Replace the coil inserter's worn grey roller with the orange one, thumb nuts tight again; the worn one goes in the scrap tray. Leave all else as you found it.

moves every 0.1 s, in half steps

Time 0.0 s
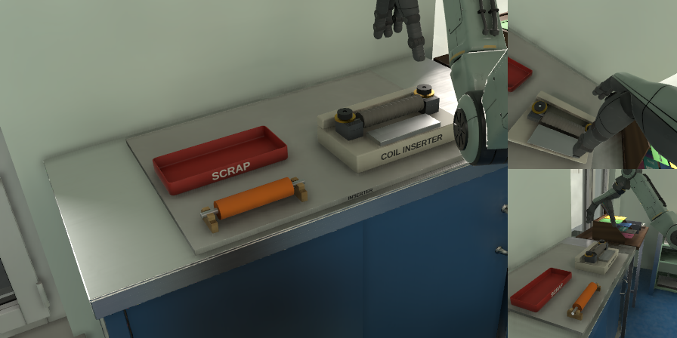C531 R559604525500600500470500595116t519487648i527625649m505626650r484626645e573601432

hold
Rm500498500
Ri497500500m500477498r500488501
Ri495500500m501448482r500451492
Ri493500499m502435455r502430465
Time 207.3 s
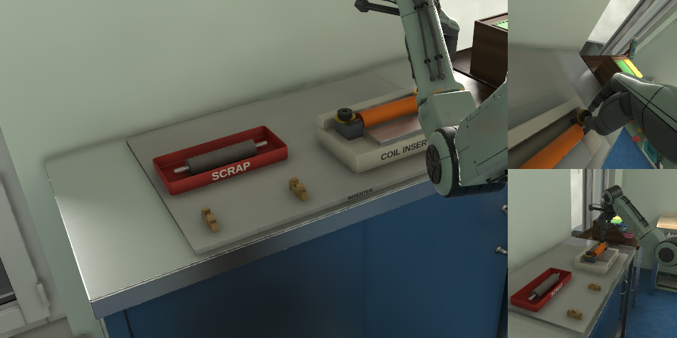C531 R575629536501600499554500584004t519540648i521573650m508552584r487549576e566618438

R502500500500416502500m500500503r500499505
R502498500502416502500m500500503r500499503
R500498498502416502500
R500500500502416502500m500500503
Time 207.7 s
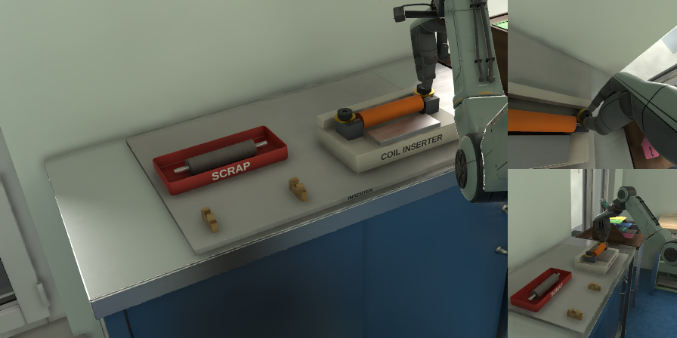C531 R575629536501600500492500600005t519539649i521573650m508552587r487548580e576620435

R502500502500418502500
R502498500500418502500m500501502
R500498500500416502500
R502500500500418502500
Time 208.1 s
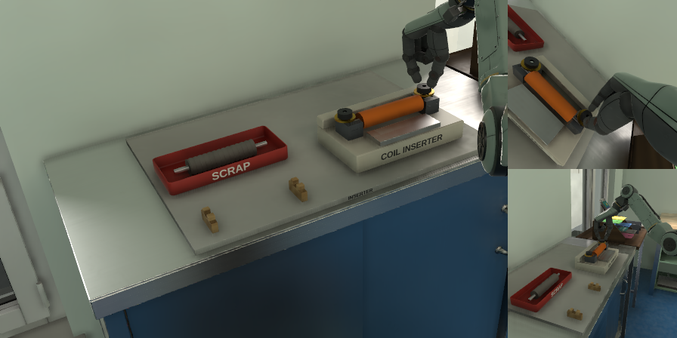C531 R575629536501600500434501575006t519539649i521573650m508552589r487548580e585614441

R502498500500422502500
R500498500498424502500
R500506500498446502500
R500518500500478502500
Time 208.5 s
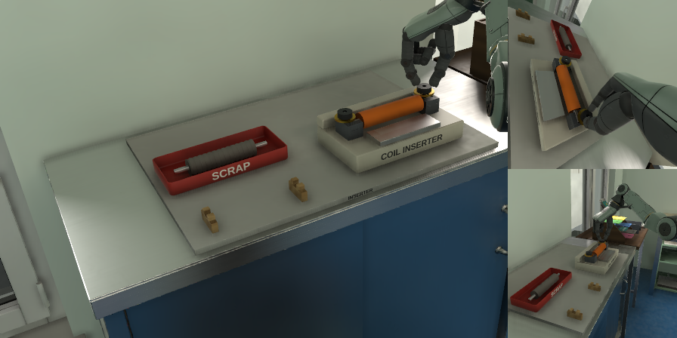C531 R575630536500600500407500537006t519539649i521573650m508553589r487548580e589601450

R500520498500514500500
R500514498500550500500
R500514500500570500500
R500514500498578500500i500501501
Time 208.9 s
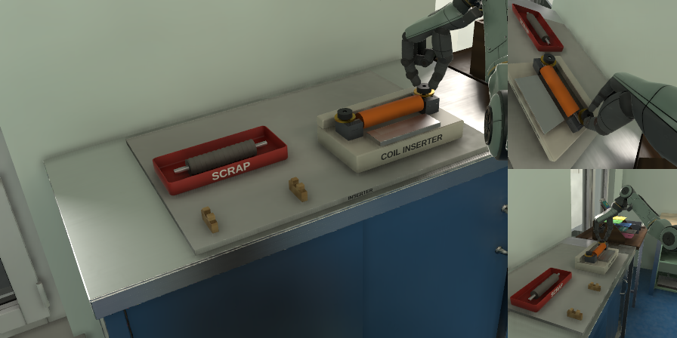C531 R575630536500600501427499569006t518538649i521573650m508553589r487548580e587609444

R500514500498582500500t502500500
R500514500500584500500
R500514500500586500500
R500514500498584500500
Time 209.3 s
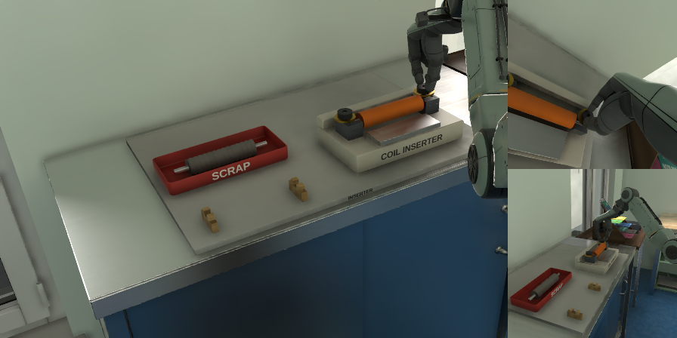C531 R575630536499600501482499598006t519538649i521573650m508553589r487548580e580619436

R500514500498584498500t502501500i499502500
R500514500498586498500
R500514498498586500500
R500514500498586500500t502502499
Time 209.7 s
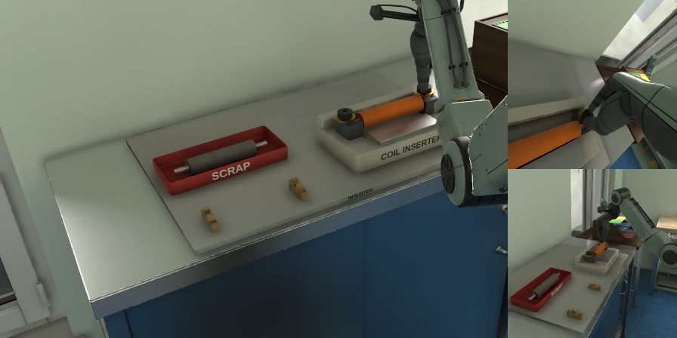C531 R575630536499600500544500590006t519538649i521573650m508553589r487548580e571621435

R500514500498586498500i499502500
R500512500498586498500t502501500
R500512500498584498500i499502501
R500510500498578498500
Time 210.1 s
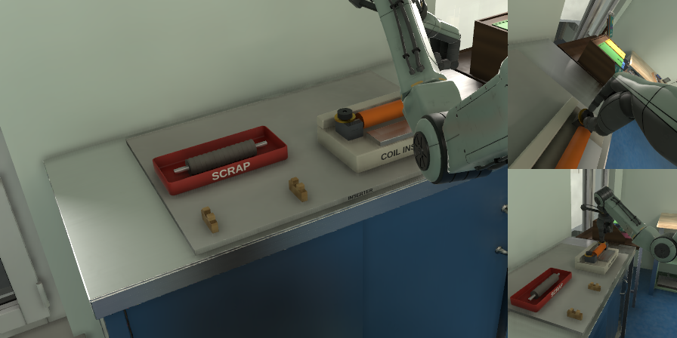C531 R575630536500600500589500546006t519538649i521574650m508553589r487548580e562613441

R500500500500548500500t502502500
R500490500500518500500
R502490500
Rt499500500
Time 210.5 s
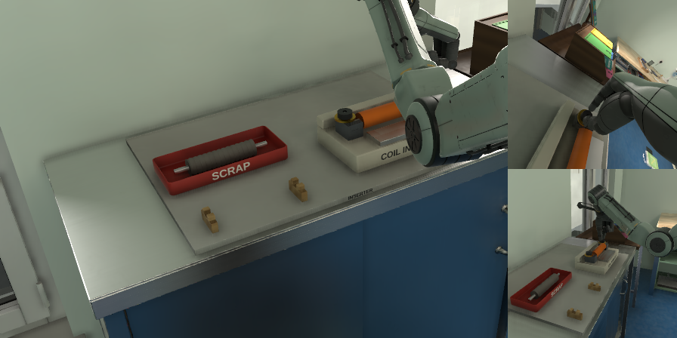C531 R575629536500600500595500533005t521540649i521575651m508553589r487548580e560609445

Rt499499500i500499499
R500498500
R500498500500494500500t499499500
R500500500500464500500
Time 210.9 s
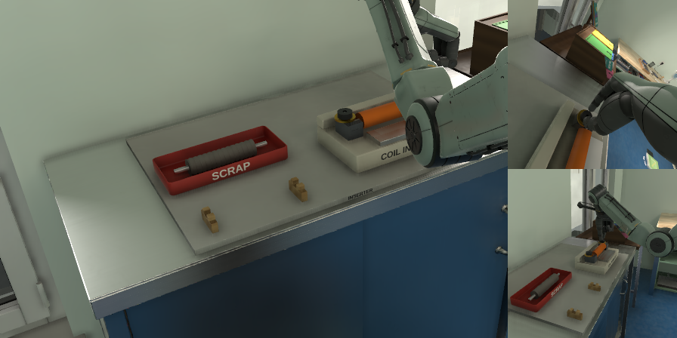C531 R575629536500600500592500538006t520539649i521574650m508553589r487548580e560609445

R500500498500434500500
R500500498500420500500
R502500500500416500500
R502500500500416500500
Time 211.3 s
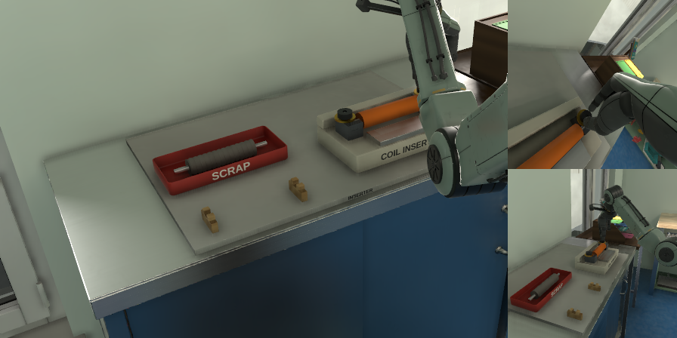C531 R575629536501600499554500584006t519539649i521574650m508553589r487548580e566618438

R500500500502416500500
R500500500502414502500
R500500498500416502500
R500500500500416502500
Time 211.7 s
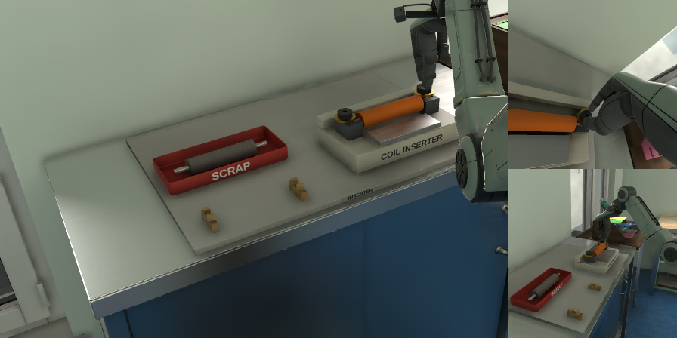C531 R575629536501600500500500600006t519539649i521574650m508553589r487548580e576620435

R500500502500414502500
R502500500500414502500
R502500500500416502500
R500500500500418502500
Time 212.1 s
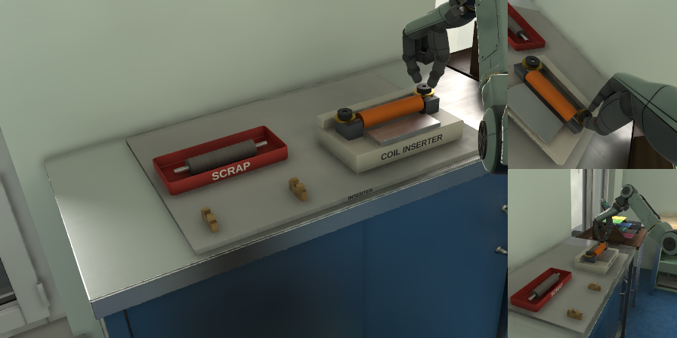C531 R575629536501600500438501579006t519539649i521574650m508553589r487548580e585613441

R500498500500422502500
R500498500500426502500
R500506500498444502500
R500518500498474502500
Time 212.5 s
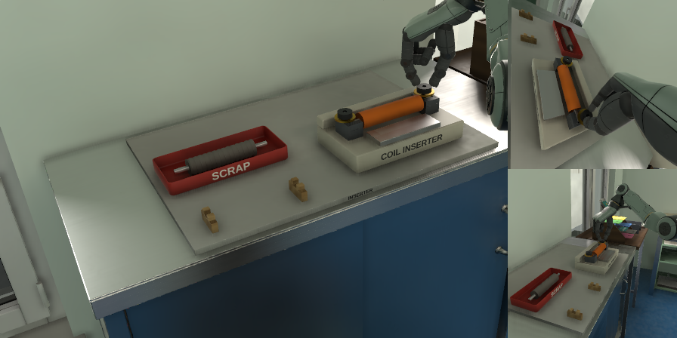C531 R575630536500600500406500534006t519539649i521574650m508553589r487548580e589600451

R500520500500512500500
R500512498500546500500
R500512498500566500500i500501501
R500514500500574500500
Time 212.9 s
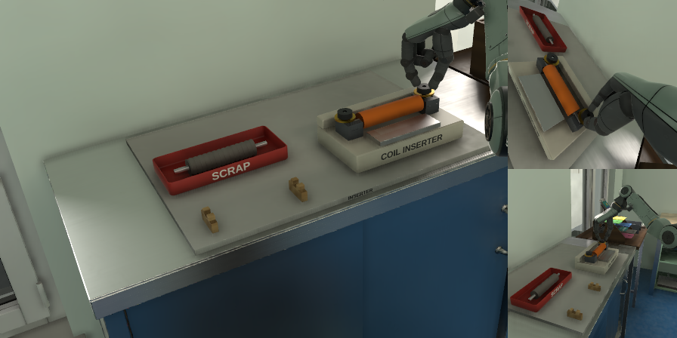C531 R575630536500600501424499565006t518539648i521573650m508553589r487548580e588608445

R500514500498580500500
R500512500498584500500t502500500
R500514500500584500500
R500514500500584500500
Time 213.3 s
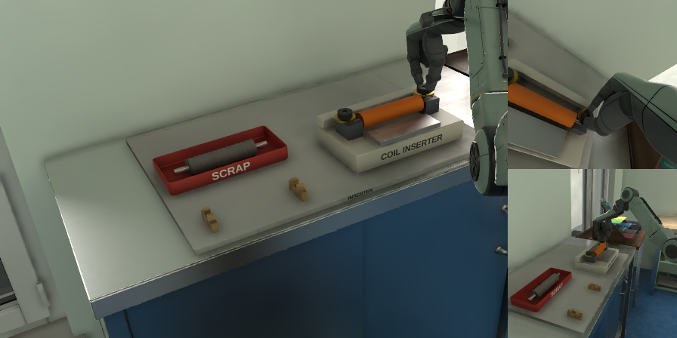C531 R575630536499600501476499597006t519538648i521573650m508553589r487548580e581619436

R500512498498584500500t502501501i499502501
R500512498498584498500
R500514500498584498500
R500514500498584500500t502501500
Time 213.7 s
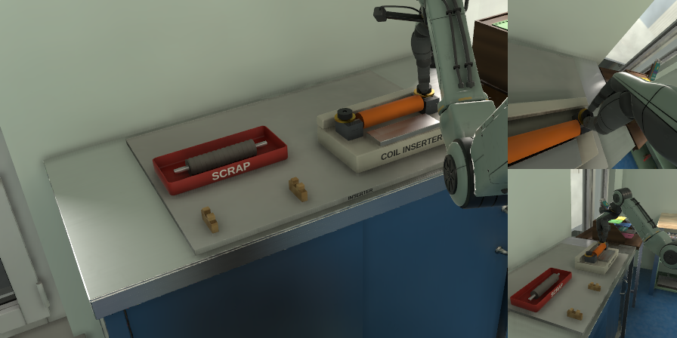C531 R575630536499600501538500592006t519538649i521573650m508553589r487548580e572621434

R500514500498586500500
R500514500498586498500t502501499
R500514500498584498500i499502500
R500514500498584498500
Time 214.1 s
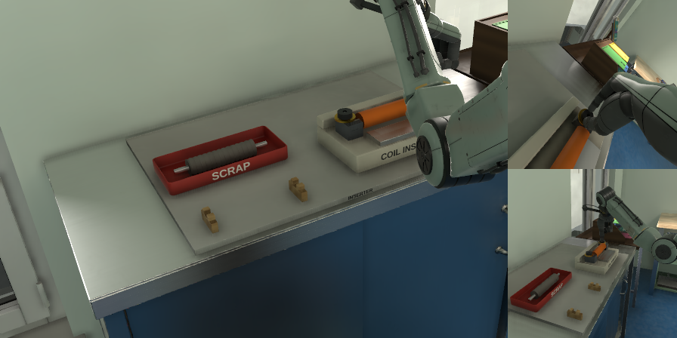C531 R575630536500600501586500551006t519538649i521573650m508553589r487548580e563615440

R500506500498562498500i499503500
R500492500500528500500
R500488500500486500500
R502492500500446500500t500501500i500501500
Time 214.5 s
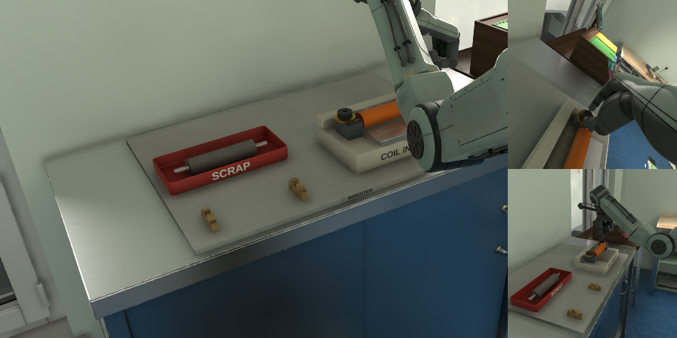C531 R575629537500600500589500545006t521539648i521575650m508553589r487548580e561610444

R502496498500426500500t499500500i500499500
R500498498500418500500i500498500
R500500500502416500500
R500500500502416500500
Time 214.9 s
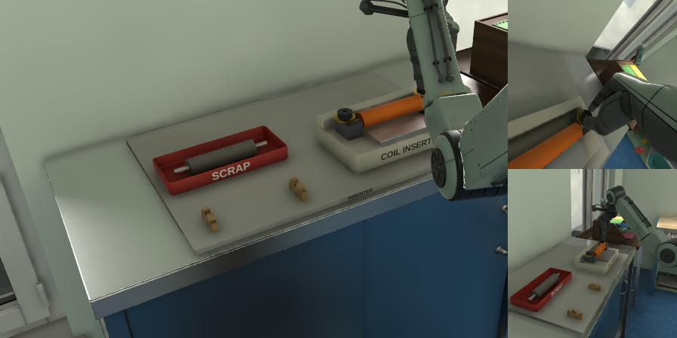C531 R575629536501600499545500589005t520539648i521574650m508553589r487548580e568619437

R500498500502416500500
R502498500500416502500
R502498500500416502500
R502500500500416502500
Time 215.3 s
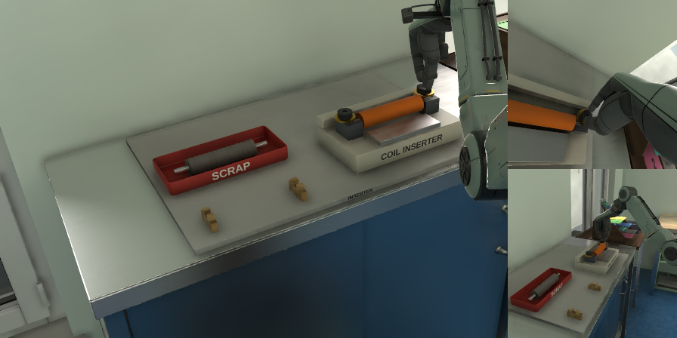C531 R575629536502600500482501598005t520539648i521574650m508553589r487548580e577620436

R500500500500416502500
R500500500499414504500
R502498500499416504500
R502498500500422502500
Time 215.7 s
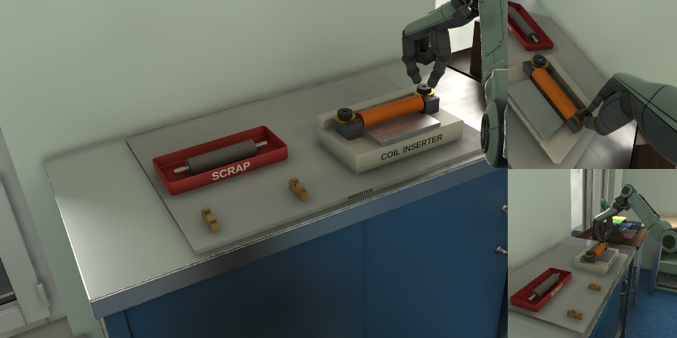C531 R575629536501600500426501567005t520539648i521574650m508553589r487548580e586611443

R500498500500426502500
R500500500500434502500
R500512500500462500500
R500520500500494500500
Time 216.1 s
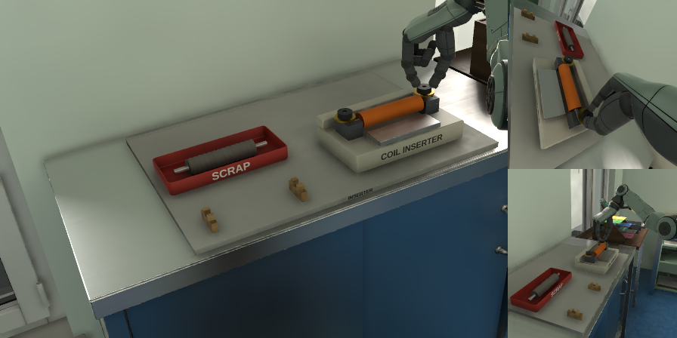C531 R575630536500600501406500535005t520539648i521573650m508553589r487548580e590600451

R498514498500532500500
R500514498498560500500
R500514500498572500500i500501500
R500514500498578500500
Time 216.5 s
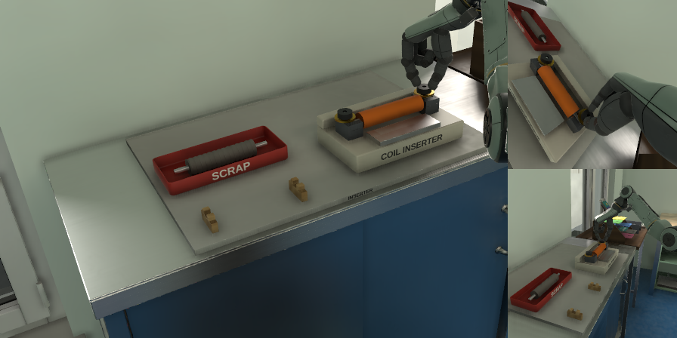C531 R575630536500600500430500571005t519539648i521573650m508553589r487548580e587610444

R500514500500582500500
R500514498500584500500t501500501
R500512498498584500500
R500512500498584500500
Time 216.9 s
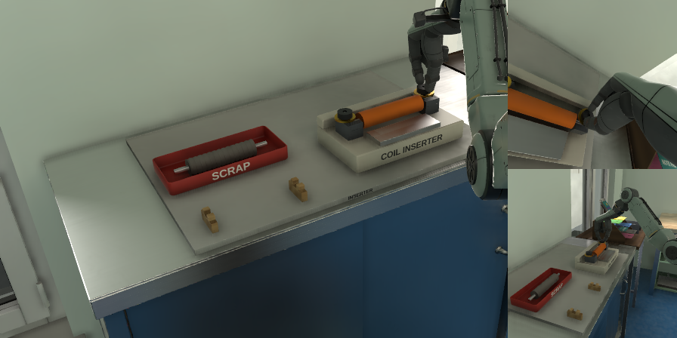C531 R575630536499600500477500597005t518539649i521573650m508553589r487548580e580619436

R500514500498584498500
R500514500500584498500t502499500i499501501
R500514500500584498500i499502501
R500514500498584500500
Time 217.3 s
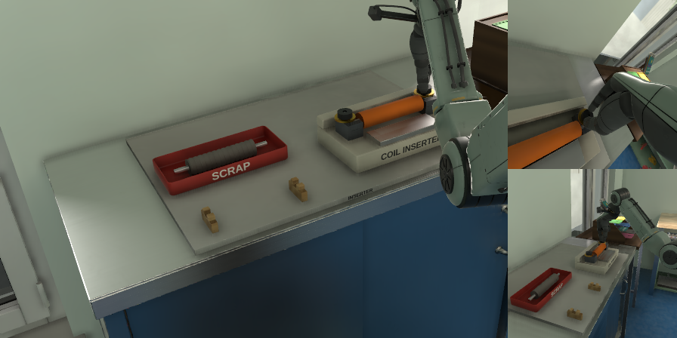C531 R575631536499600501547500589006t519539649i521573650m508553589r487548580e570621435

R500514500498586500500t502500500
R500514500498586498500
R498514500498586498500
R498510500498574498500t502500500
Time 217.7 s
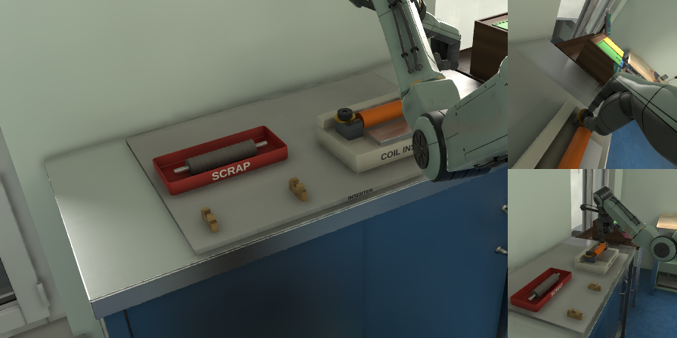C531 R575630536500600500590500543006t519539649i521573650m508553589r487548580e562613442

R500498500498542498500
R500490500
R502490500t502500500
Rt499500500
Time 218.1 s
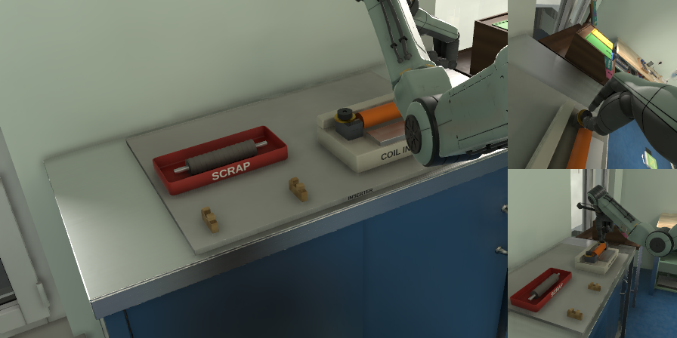C531 R575629536500600500594500533007t521538649i521575651m508553589r487548580e560608445

Ri500499500
hold
R500500500502490500500
R500500500502458500500
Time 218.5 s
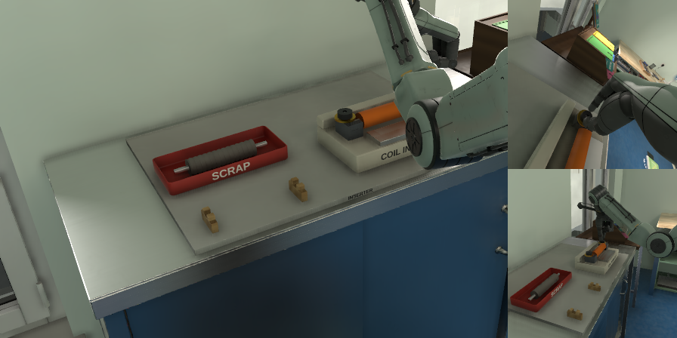C531 R575629537500600500592500540006t520538649i521574651m508553589r487548580e560609445

R500500498500432500500
R500498498500420500500
R500500500500416500500
R500502500500416500500
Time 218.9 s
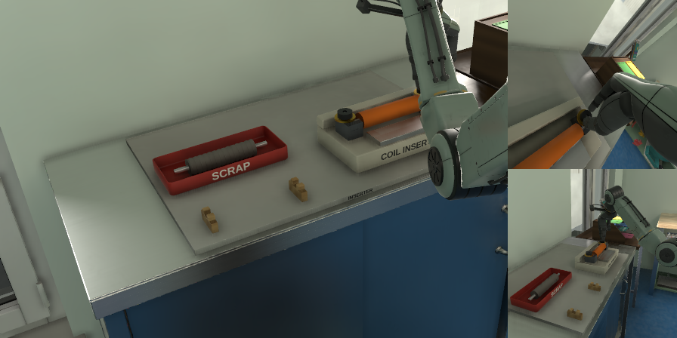C531 R575629536501600500551500586006t520538649i521574651m508553589r487548580e567618437

R502500500500416502500
R502500500500416502500
R500498500502416502500
R500500500500416502500
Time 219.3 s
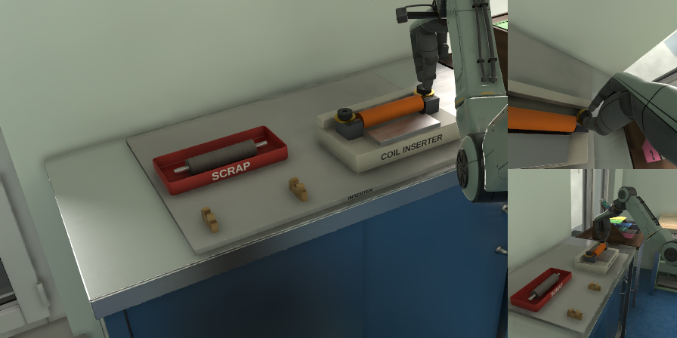C531 R575629536501600500497500600006t520538649i521574651m508553589r487548580e576620435

R500500500500416502500
R500500500500416502500
R502500500500416502500
R502500500500418502500
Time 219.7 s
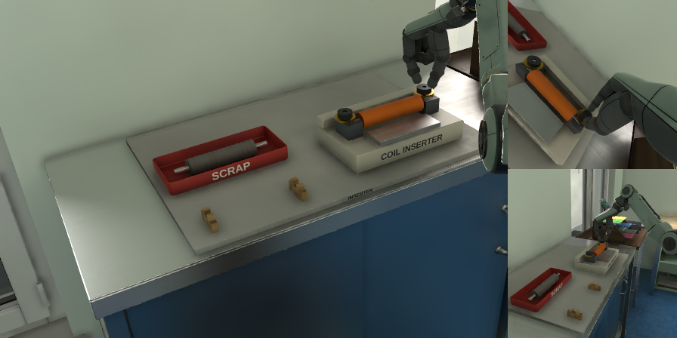C531 R575629536501600501431501573006t520538649i521574651m508553589r487548580e585613441

R500500500500422502500
R500500500498428502500
R500508500498450502500
R500518500
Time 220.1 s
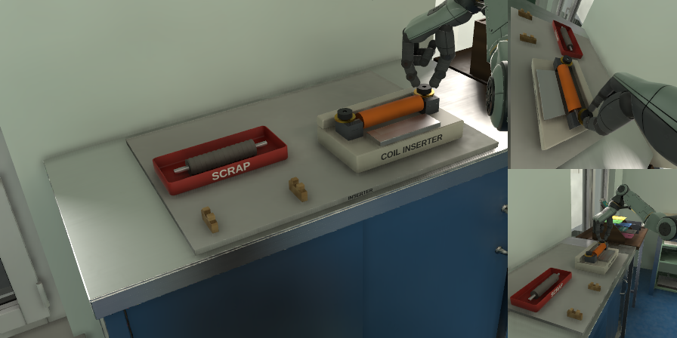C531 R575630536500600500407500537006t520538649i521574651m508553589r487548580e589601450

R500518500500518500500
R500514498500552500500t500501500
R500514500500568500500t500501500i500500499
R500514500498576500500
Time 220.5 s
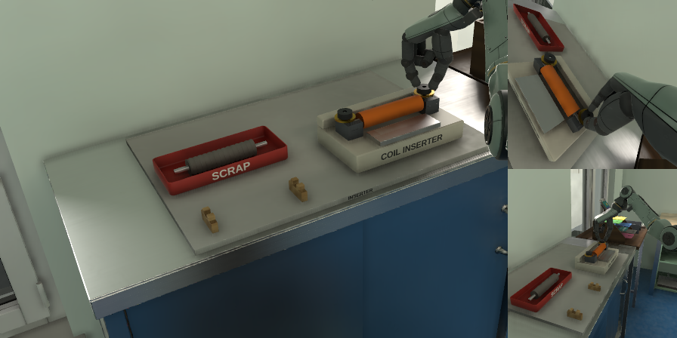C531 R575631536500600501426499568006t519538649i521573650m508553589r487548580e588609444

R500514500498584500500
R500512500500586500500
R500512500500584500500
R500512500498584500500t502502500
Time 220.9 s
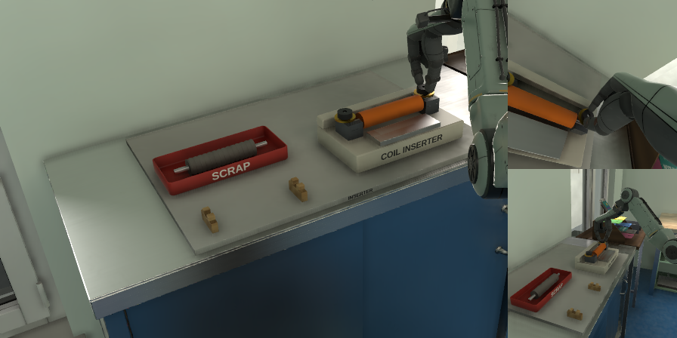C531 R575631536499600500481500598006t518538649i521574650m508553589r487548580e580619436

R500512500498584498500i500500501
R500512500500584498500
R500512498500584498500
R500512500500584500500
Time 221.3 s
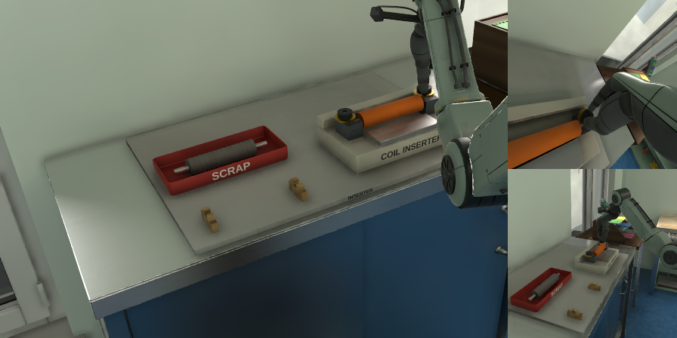C531 R575631536500600501543500590006t519538649i521574650m508553589r487548580e571621435

R500514500498584500500t502502499
R500514500498586498500
R500514500498586498500
R500512500498580500500
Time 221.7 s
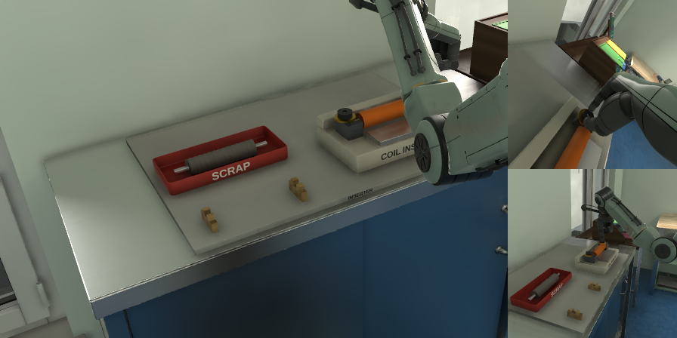C531 R575631536500600501584500554006t519538648i521574650m508553589r487548580e562614441

R500502500498552500500t502503500
R500490500498516498500
R500488500500472498500
R500492498500438500500t501500500
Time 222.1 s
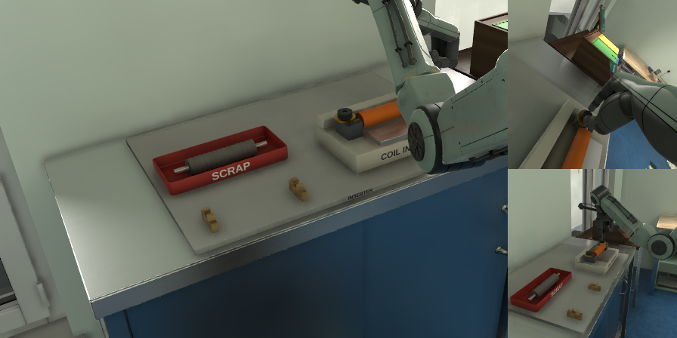C531 R575629536500600499587500549004t521541648i521574651m508553589r487548580e561611444

R501498496500422500500t499498500
R502498498502418500500
R502500500502416500500
R500500502500416500500
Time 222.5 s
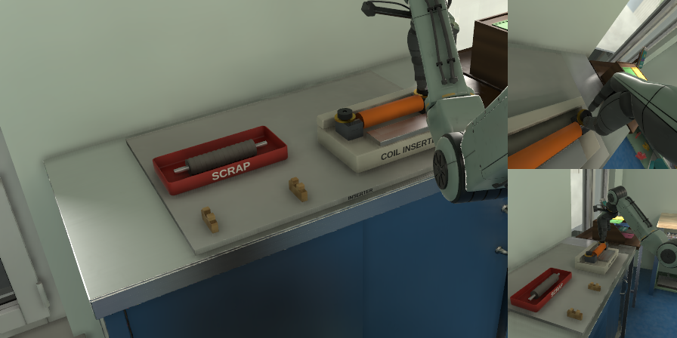C531 R575629536501600499541500591006t520539648i521574651m508553589r487548580e568619436

R500500500500416502500t499500500
R502498500502416502500
R502498500502416502500
R502498500500416502500
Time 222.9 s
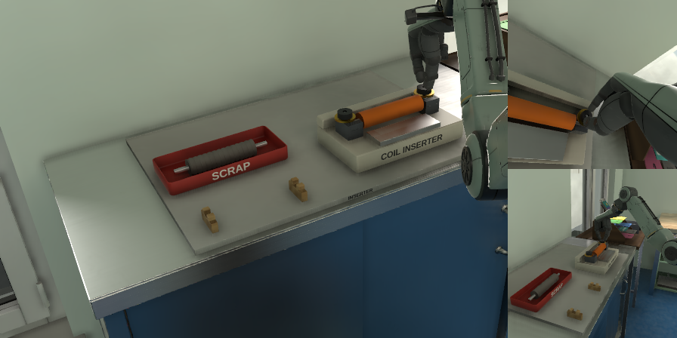C531 R575629536502600500477500597006t519539648i521574651m508553589r487548580e578620436

R502498500500416502500
R500500500500416502500
R500500500500418502500
R502498500500424502500
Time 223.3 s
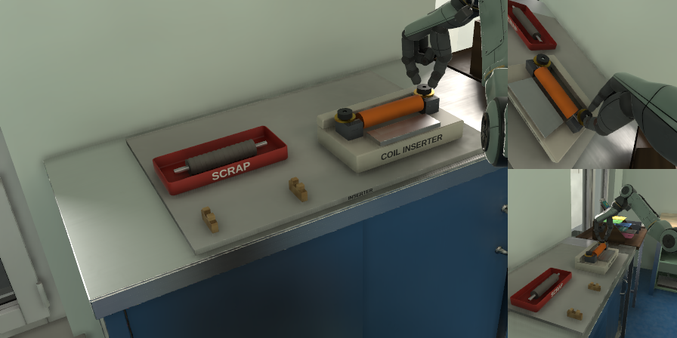C531 R575629536501600501423501564006t519539648i521574651m508553589r487548580e586611443

R500498500498428502500
R500504500498442502500
R500516500500470502500
R500520500500506500500
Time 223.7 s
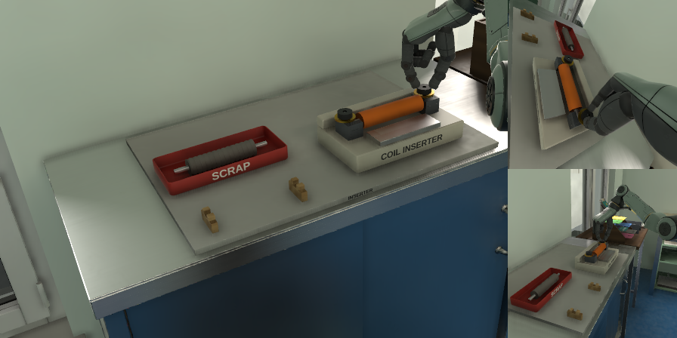C531 R575631536500600501407500536006t519539648i521573650m508553589r487548580e589601450

R500514500500542500500
R500514498500566500500
R500514500498576500500
R500514500498580500500t502500501
